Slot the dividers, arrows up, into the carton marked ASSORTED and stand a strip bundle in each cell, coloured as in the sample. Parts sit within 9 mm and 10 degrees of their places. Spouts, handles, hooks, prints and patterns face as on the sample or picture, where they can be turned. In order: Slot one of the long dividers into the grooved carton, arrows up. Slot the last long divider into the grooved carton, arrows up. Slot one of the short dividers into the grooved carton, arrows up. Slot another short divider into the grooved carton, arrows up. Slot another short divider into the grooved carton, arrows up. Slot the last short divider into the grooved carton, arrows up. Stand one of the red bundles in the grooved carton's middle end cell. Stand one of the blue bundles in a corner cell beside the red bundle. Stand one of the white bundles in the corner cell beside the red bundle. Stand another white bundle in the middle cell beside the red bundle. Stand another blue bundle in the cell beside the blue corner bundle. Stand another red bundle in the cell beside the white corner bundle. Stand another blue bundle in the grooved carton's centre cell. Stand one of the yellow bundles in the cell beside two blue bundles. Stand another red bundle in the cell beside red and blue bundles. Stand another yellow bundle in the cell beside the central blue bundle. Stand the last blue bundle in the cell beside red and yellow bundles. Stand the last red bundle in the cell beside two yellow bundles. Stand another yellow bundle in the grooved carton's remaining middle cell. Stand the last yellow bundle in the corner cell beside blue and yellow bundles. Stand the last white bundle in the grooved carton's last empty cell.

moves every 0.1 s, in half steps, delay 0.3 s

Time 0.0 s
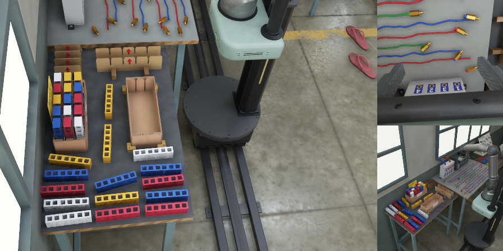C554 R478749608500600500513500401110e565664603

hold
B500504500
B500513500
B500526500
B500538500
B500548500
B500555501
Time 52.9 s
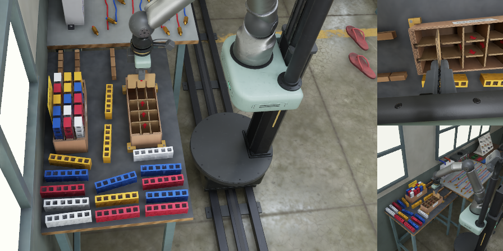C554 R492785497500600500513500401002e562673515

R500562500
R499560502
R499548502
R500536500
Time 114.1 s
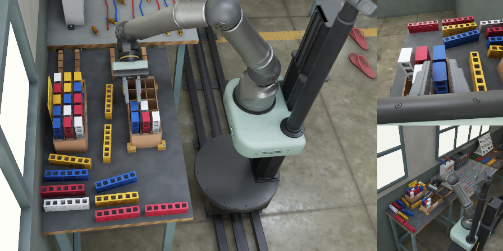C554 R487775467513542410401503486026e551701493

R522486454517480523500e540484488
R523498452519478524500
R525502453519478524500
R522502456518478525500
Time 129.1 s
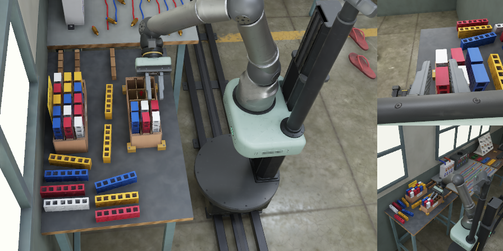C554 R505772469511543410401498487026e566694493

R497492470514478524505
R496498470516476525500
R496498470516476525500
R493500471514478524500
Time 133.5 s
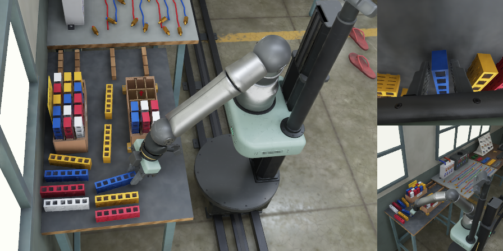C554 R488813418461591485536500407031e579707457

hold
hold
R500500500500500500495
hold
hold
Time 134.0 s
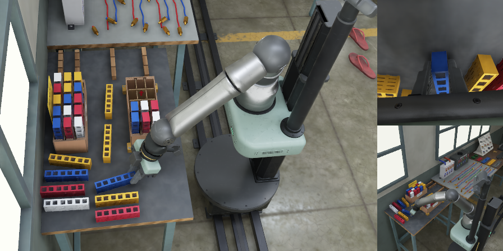C554 R488813418461591485536500407022e579707457

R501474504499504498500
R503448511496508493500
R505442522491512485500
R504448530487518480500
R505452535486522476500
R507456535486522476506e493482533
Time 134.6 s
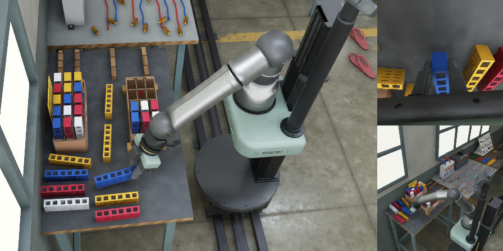C554 R489804421465592484530495405023e580703462

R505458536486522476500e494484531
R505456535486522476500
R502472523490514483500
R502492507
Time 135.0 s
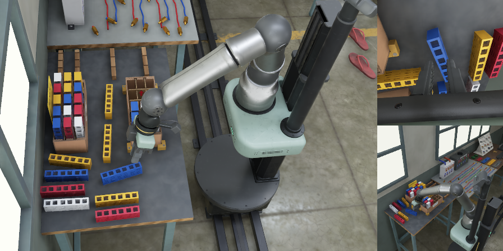C554 R490794428479595478512480403019e579699471

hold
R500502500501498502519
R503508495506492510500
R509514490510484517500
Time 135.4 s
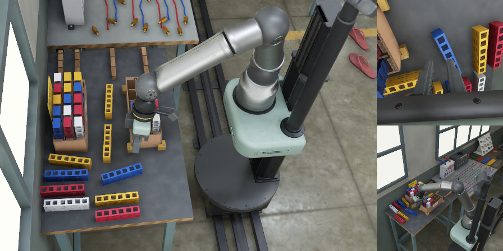C554 R491790431485596475504475403019e578697474

R511518488513480522500
R511518488513480522500
R510518486515478522500
R509520488515478522500
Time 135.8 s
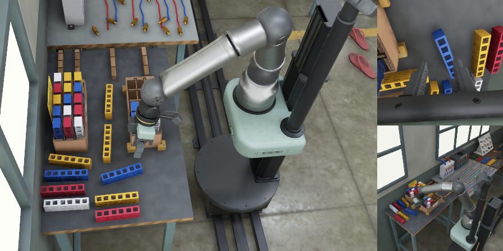C554 R492793430477595479516483403038e581697473

R509518488511482521500
R508512492508486517500
R505506495
R501502498501498502500
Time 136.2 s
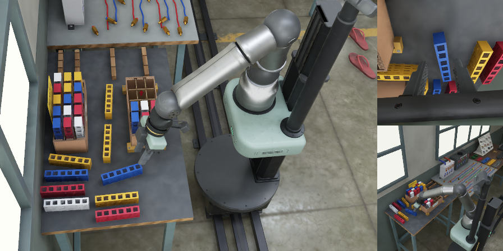C554 R494797427463592484533496406038e586697471

hold
hold
R490520497
R483540495
R486550496
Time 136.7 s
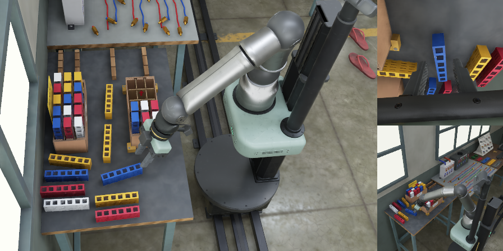C554 R495798426460590484537500407038e587697470

R494548498
R498544499
R500538500
R502522501
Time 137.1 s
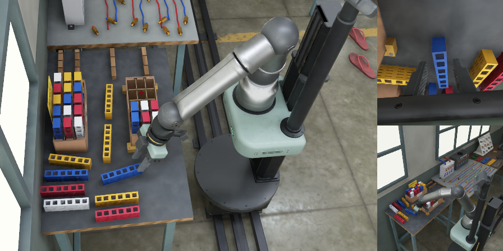C554 R492806426461591484537500407038e582701465

hold
hold
R500500500500500500480
hold
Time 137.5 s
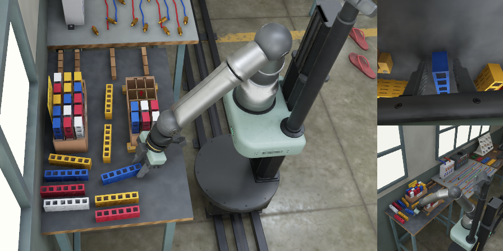C554 R492813426461591484536500407038e579702464

hold
hold
hold
R500500500500500500494
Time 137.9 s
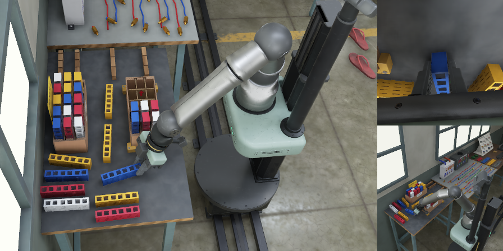C554 R492813426460591484536500407022e579702464

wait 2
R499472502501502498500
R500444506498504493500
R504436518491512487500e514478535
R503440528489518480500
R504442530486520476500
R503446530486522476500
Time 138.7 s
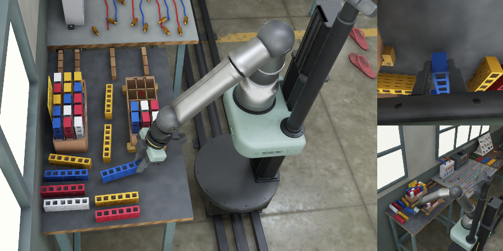C554 R492805427463592484534497406022e582699468

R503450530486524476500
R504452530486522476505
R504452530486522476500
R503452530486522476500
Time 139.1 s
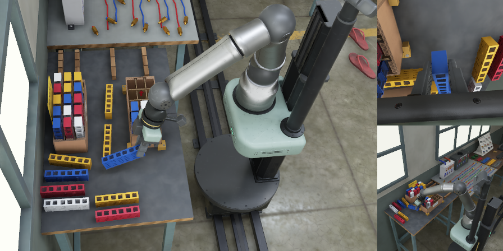C554 R493792434477595479516482403023e581695477

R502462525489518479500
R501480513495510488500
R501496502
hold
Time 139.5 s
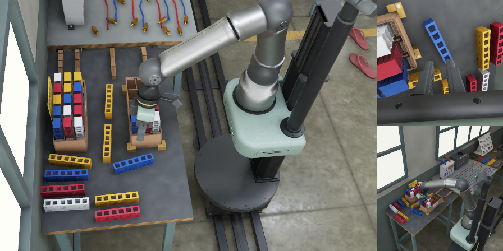C554 R494782440490595471495471404018e580693484

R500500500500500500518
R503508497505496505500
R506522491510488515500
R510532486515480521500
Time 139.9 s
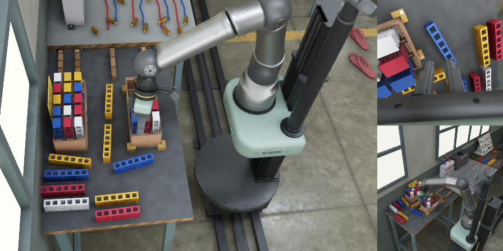C554 R494780441493595470492470405018e579693484

R512534487519478524500
R512534487521480524500
R510534484520480526500
R510536484520478526500
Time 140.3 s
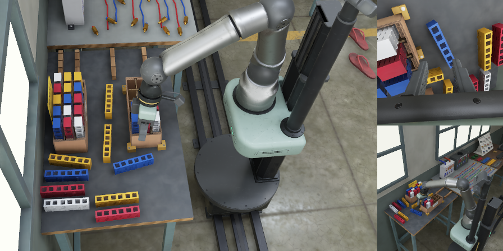C554 R496786439484596478505478403036e583693483

R512534485519478524500
R510530486517480523500
R507528487515482521500
R507520489511488513500
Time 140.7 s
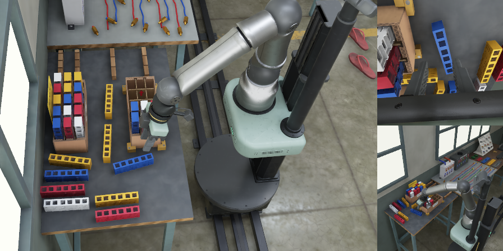C554 R498793436468594488524496403036e588694478

R503508497505496505500
hold
hold
R498502499
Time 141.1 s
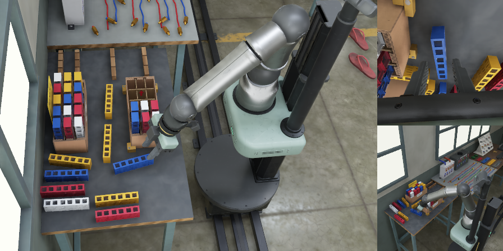C554 R500798433458590493534509407036e591695473

R490520499
R484538500
R485548500502500501500
R493548502
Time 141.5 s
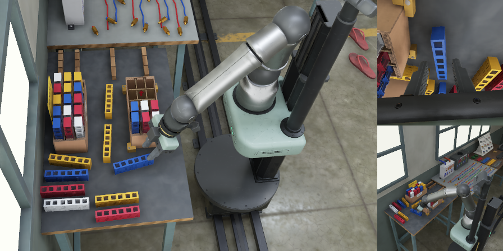C554 R499800433458590493534509407036e590696472

R497544503
R499538504
R501522502
R499506502
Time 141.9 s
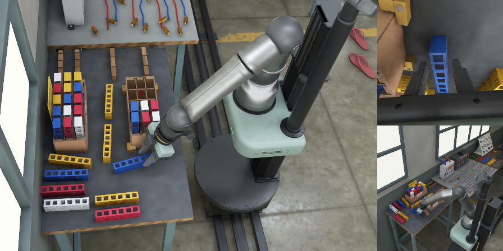C554 R497810434457590494534510407036e585700466

hold
R500500500500500500482
hold
hold
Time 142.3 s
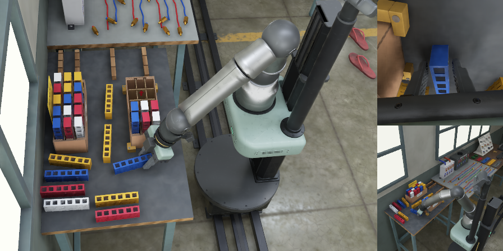C554 R497813434457590494534510407036e584701465

R500500500500500500493
hold
R500500500500500500504
hold
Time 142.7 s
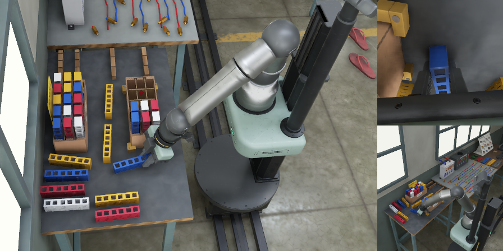C554 R497813434457590494534510407022e584701465

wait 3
R500470500
R500438500
R501414502497502497500e529474541
R500406506496506493500e524472550
R500416515491514487500
R500436523487520480500
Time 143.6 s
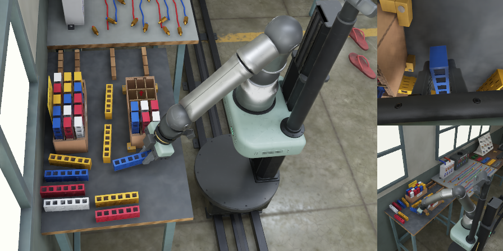C554 R497804434458590493534509407022e588697471

R499446527485522478500
R501450527483524477500
R502452525484524475500
R502452525486522476500
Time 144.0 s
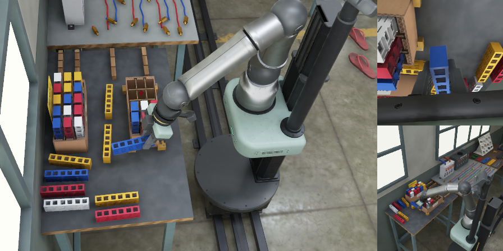C554 R497787438468594490524498403022e588692482

R502454525485522478500
R502456525483522477500
R500458523483522477500
R500462523485522478500
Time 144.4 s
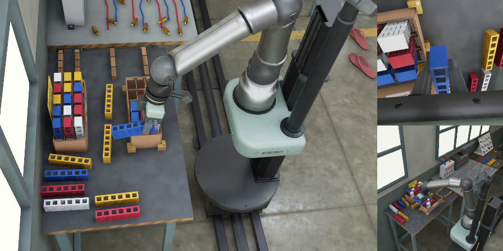C554 R498776444483597483504484401022e586690489

R500466523486522476500
R500470523484522475500
R500474523483522477500
R500474525483524477500
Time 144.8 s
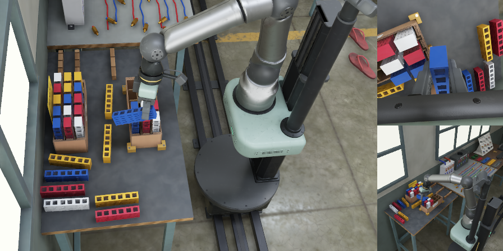C554 R498767449496596473483473405022e583690492

R500476525484524475500
R500478525484522475500
R500478525483522477500
R500480525485522478500e485506494
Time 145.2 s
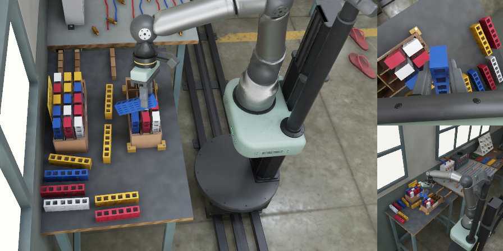C554 R498761454508592461461467414022e580690493

R498482522486522476500
R498484522484524475500
R497486526483524477500
R498490524483522477500
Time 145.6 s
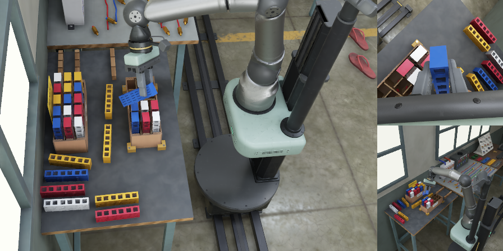C554 R498756460516584448441466427022e576691492

R498492522484522475500
R498492524484524475500
R495494526483524477500
R496496524485522478500
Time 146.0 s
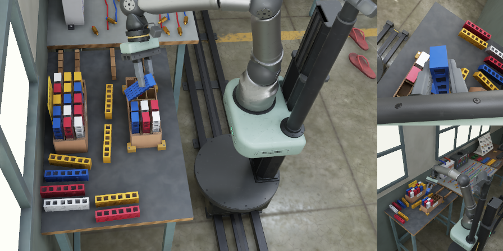C554 R497754465520573435423471443022e572692493

R496500524486522476500
R496504524484524475500
R495510526483524477500
R495514526483522477500
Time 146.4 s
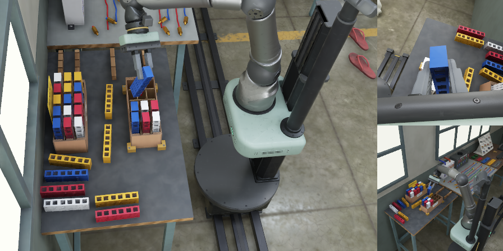C554 R496752471520560423410480461022e568693494

R494518523485520478500e478506513
R495520519488518482500e482504514
R499512512494510490500e490502506
hold
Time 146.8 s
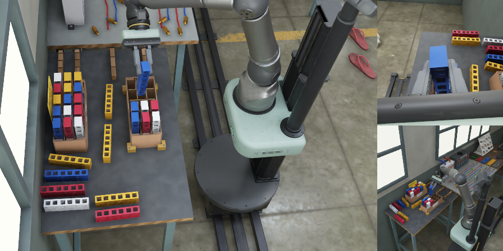C554 R495755476515547413402494480022e563695495

R500500500500500500500
hold
R500504500
R501528498
